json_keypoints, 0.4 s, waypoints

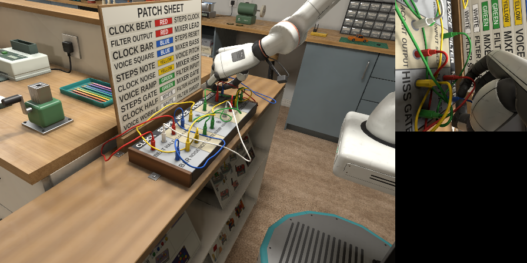R 600 -6 69, 40 -46 -79, 77 64 1, 0, tips 23 53 154, 29 77 156, 9 62 94, -14 58 84, -30 58 76. Base. Camera 245 830 421, 40 -76 -51, -87 -50 6
{"arm": {"points": [552.0, 49.2, 164.4, 592.0, -12.6, 69.1, 607.3, 0.2, 69.3], "thumb": [23.0, 53.4, 154.3], "index": [29.0, 77.3, 156.2], "middle": [9.2, 61.6, 94.2], "ring": [-13.6, 57.5, 84.1], "little": [-30.1, 57.5, 75.8]}, "base": [0.0, 0.0, 0.000]}

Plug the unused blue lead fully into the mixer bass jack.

{"arm": {"points": [549.1, 47.3, 159.7, 589.0, -14.7, 64.5, 604.3, -1.8, 64.6], "thumb": [26.2, 70.3, 145.2], "index": [29.5, 60.5, 146.2], "middle": [9.2, 62.6, 90.2], "ring": [-14.6, 58.5, 80.1], "little": [-30.1, 58.5, 72.8]}, "base": [0.0, 0.1, 0.000]}
